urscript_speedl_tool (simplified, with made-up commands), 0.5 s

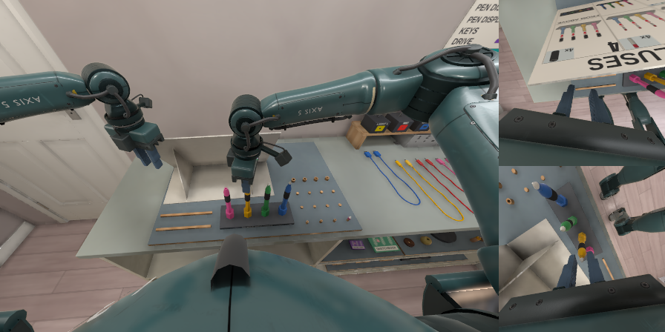R -6 365 286, 0 100 0, -19 0 -98, 20. L -271 324 333, -1 100 1, 96 1 -29, 28. Base. Head -4 46. Camera 557, 0 71 70, 100 0 0

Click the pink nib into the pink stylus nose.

right: speedl(in_tool([0.118, -0.017, -0.065, 0.00, 0.00, 0.36]), a=5)
right: rq_move(208)
left: speedl(in_tool([0.000, 0.000, 0.000, 0.00, 0.00, 0.00]), a=5)
left: rq_move(189)
set_base([0.000, 0.000, 0.000])
set_head([0.00, 0.00])
